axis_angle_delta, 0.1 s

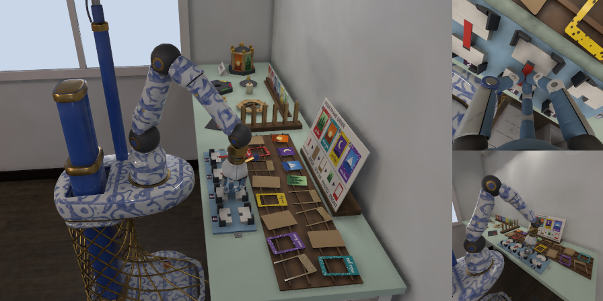R 350 -141 43, -7 21 -98, -1 -98 -21, 2, tips 0 -14 146, 5 3 147, -7 3 146. Base. Camera 208 -1267 895, 9 85 -52, 99 -11 0

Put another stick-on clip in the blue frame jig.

position: 0.2 -0.1 -0.2; rotation: 0.04 -0.99 -0.13 2.0; gripper: 0.0; thumb: 0.0 0.4 -0.2; index: -0.7 -0.4 -0.5; middle: 0.8 -0.4 -0.4
base: 0.0 0.0 0.0
